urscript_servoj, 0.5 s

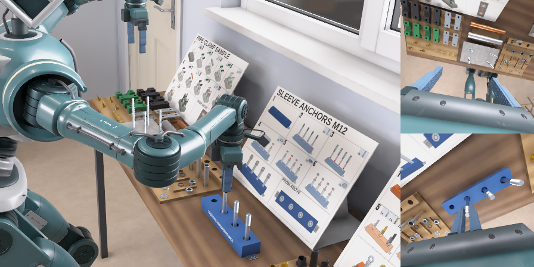R joints 76 62 -77 101 -96 92 -126, 454 -321 874, -1 0 -100, -27 -96 1, 10. L joints 116 55 -87 106 -69 108 -125, 402 253 1089, 0 0 -100, 0 -100 0, 110. Torso joints 335. Base. Camera -84 -1330 1547, 38 82 -42, 92 -40 4
servoj([1.3199, 1.0776, -1.3382, 1.7711, -1.6805, 1.6141, -2.1932]) # right
rq_move(231) # right
servoj([2.0173, 0.9660, -1.5187, 1.8528, -1.1959, 1.8931, -2.1847]) # left
rq_move(0) # left
set_torso([0.335])
set_base([0.000, 0.000, 0.0000])

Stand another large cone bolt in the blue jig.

servoj([1.2951, 1.0756, -1.3477, 1.7658, -1.6987, 1.5850, -2.1956]) # right
rq_move(255) # right
set_base([0.000, 0.000, 0.0001])
